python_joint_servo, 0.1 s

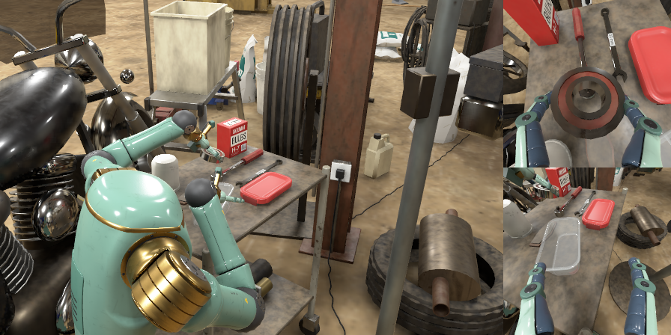R joints 53 -16 -65 115 5 -91 123, 338 228 824, 57 63 -52, 74 -67 0, 83, tips 0 -50 97, 0 49 97. L joints 4 74 27 98 58 -73 104, 430 508 804, 58 29 -76, 28 -95 -14, 65, tips 0 39 97, 0 -36 97. Torso joints 167. Camera -108 -757 1450, 42 79 -45, 89 -46 3
right.servo_j([0.933, -0.281, -1.130, 2.003, 0.087, -1.591, 2.140])
right.gripper.move(0.083)
right.move_thumb(0.000, -0.050, 0.097)
right.move_index(0.000, 0.049, 0.097)
left.servo_j([0.073, 1.283, 0.467, 1.708, 1.008, -1.270, 1.810])
left.gripper.move(0.065)
left.move_thumb(0.000, 0.039, 0.097)
left.move_index(0.000, -0.036, 0.097)
torso.move(0.167)

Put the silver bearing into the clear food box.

left.servo_j([0.032, 1.252, 0.556, 1.777, 1.108, -1.364, 1.655])
left.gripper.move(0.050)
left.move_thumb(0.000, 0.016, 0.095)
left.move_index(0.000, -0.001, 0.090)
